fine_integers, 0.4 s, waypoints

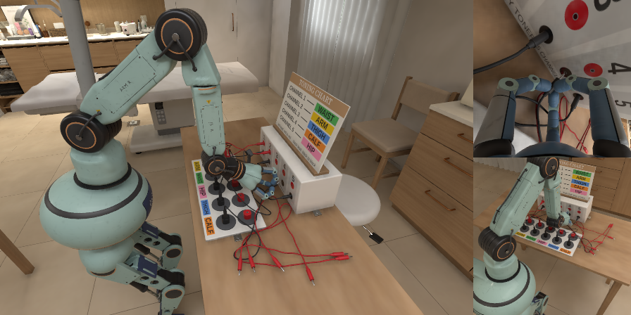R 499 -105 35, 80 1 -60, 32 -86 41, 8, tips 0 -10 133, 10 6 130, -11 9 132. Base. Camera 232 -704 612, 18 80 -57, 97 -24 -2
49944,-10484,3514,25216,7098,12631,797,0,-1024,13282,988,582,13033,-1099,907,13233,0,0,0

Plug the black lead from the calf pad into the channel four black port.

50969,-10976,3069,25215,7090,12630,0,0,-668,13051,922,557,13017,-716,474,12934,-6,1,0
